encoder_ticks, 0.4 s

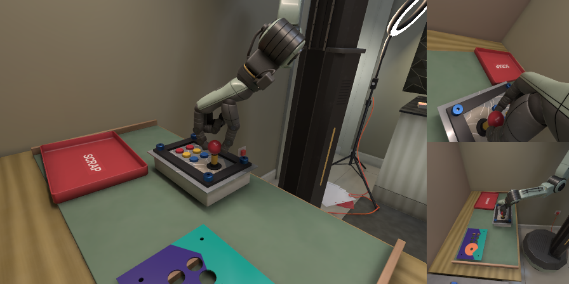R joints -58 16 81 -37 -97 86, 457 363 925, -1 -1 -100, 83 -56 0, 15, tips 20 32 148, 20 79 150, 8 52 88, -13 49 78. Torso joints 813. Base. Camera 608 860 1166, -26 -87 -41, -96 27 3
1394,2233,2973,1624,941,3029,15,20,32,148,20,79,150,8,52,88,-13,49,78,813,0,0,2048

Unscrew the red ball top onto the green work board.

1443,2121,3125,1719,1160,2645,0,21,45,146,22,65,146,8,53,81,-13,49,72,813,0,0,2048
